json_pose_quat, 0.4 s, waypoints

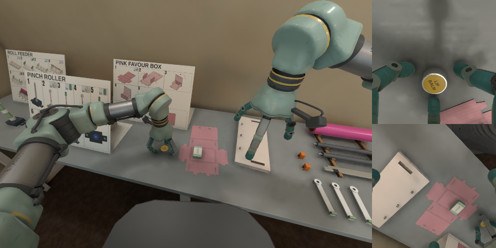R 398 -182 221, 0 0 -100, 0 100 0, 142, tips 0 -82 147, 71 41 147, -71 41 147. L 496 117 16, 0 0 -100, 100 -8 0, 58, tips 0 37 146, 32 -19 146, -32 -19 147. Base. Head 3 42. Camera 110 4 514, 74 4 -67, 5 -100 0
{"right": {"position": [0.398, -0.182, 0.221], "rotation": [0.001, 0.000, -1.000, 0.000], "gripper": 0.142, "thumb": [0.000, -0.082, 0.147], "index": [0.071, 0.041, 0.147], "middle": [-0.071, 0.041, 0.147]}, "left": {"position": [0.496, 0.117, 0.016], "rotation": [0.002, -0.736, -0.677, 0.000], "gripper": 0.058, "thumb": [0.000, 0.037, 0.146], "index": [0.032, -0.019, 0.146], "middle": [-0.032, -0.019, 0.147]}, "base": [0.000, 0.000, 0.000], "head": [0.051, 0.734]}

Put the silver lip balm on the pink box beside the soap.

{"right": {"position": [0.414, -0.190, 0.200], "rotation": [0.001, -0.011, -1.000, -0.026]}, "left": {"rotation": [0.001, -0.736, -0.677, -0.001], "gripper": 0.047, "thumb": [0.000, 0.030, 0.146], "index": [0.025, -0.015, 0.146], "middle": [-0.025, -0.015, 0.147]}}
